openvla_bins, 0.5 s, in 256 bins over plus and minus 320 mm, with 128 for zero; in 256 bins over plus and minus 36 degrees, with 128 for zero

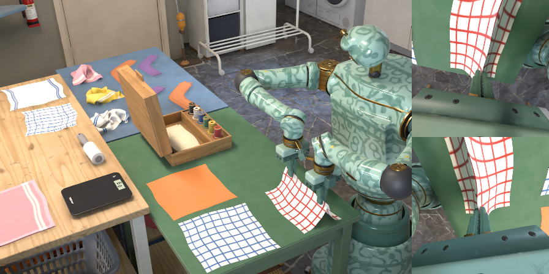R 305 126 1840, 6 86 51, -89 28 -37, 2. L 380 206 1702, 6 85 52, 89 -29 36, 2. Base. Camera 1966, -5 -85 -52

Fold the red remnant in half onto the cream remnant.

121 112 114 126 127 130 8 121 112 115 130 128 127 7 128 128 128
